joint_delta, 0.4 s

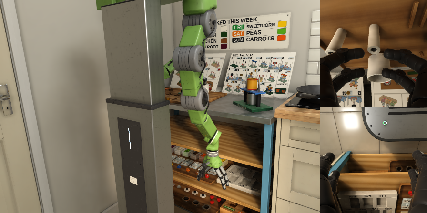R joints -7 -39 40 45 14 -54 -68, 211 -181 514, 0 0 -100, 0 100 0, 126, tips 18 -74 147, 18 74 147, -18 74 147, -18 -74 147. L joints -9 -17 65 68 37 -112 -54, 571 116 931, 41 -7 -91, 17 99 0, 28, tips 19 22 130, 18 -22 131, -18 -22 131, -18 22 130. Torso joints 715. Base. Camera -861 -775 1247, 73 63 -25, 64 -76 -6

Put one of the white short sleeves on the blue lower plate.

Ri500500500 L499498480502485530485499t500500500i500500500m500500500r500500500 B500500500
